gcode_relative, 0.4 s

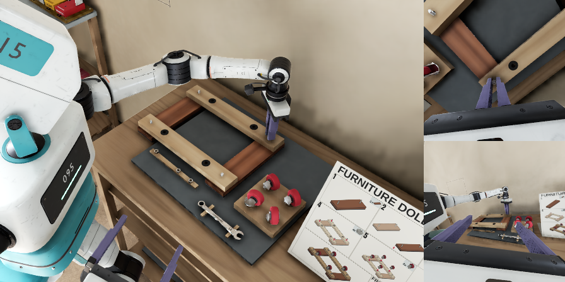R 353 -68 255, 15 99 -7, 94 -16 -29, 128. L 564 485 74, 0 0 -100, -43 90 0, 12. Base. Camera 585 -518 1076, -15 67 -73, 98 22 1

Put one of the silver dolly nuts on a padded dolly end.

T2 G91 G1 X0.1 Y0.1 Z-0.1 A-0.2 B0.0 C-6.0 S27.1
